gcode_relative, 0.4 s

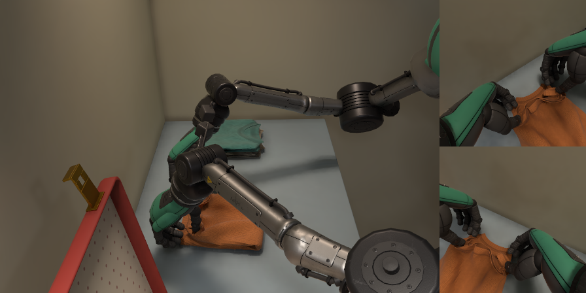R 585 -239 43, -19 30 -93, 97 -6 -22, 15, tips 15 32 124, 21 62 125, 4 62 125, -13 62 122, -28 65 109. L 593 -121 41, -27 -25 -93, -96 19 23, 16, tips 15 -31 124, 21 -62 125, 4 -62 125, -12 -63 122, -27 -65 109. Base. Camera 498 539 630, 3 -85 -53, -100 0 -5

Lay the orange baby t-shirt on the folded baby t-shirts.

T1 G91 G1 X4.7 Y-1.6 Z-0.6 A-0.8 B-4.1 C0.1 S23.2
T1 M100 (thumb) -0.2 -4.8 0.4
T1 M100 (index) 0.2 4.5 0.1
T1 M100 (middle) 0.0 4.9 -0.1
T1 M100 (ring) 0.0 4.5 0.0
T1 M100 (little) 0.0 4.8 0.0
T2 G91 G1 X5.9 Y-0.7 Z0.4 A-0.4 B-4.5 C0.0 S25.9
T2 M100 (thumb) -0.3 4.7 -0.2
T2 M100 (index) 0.0 -4.2 0.2
T2 M100 (middle) -0.1 -4.5 0.1
T2 M100 (ring) 0.0 -4.2 0.0
T2 M100 (little) 0.0 -4.3 0.1
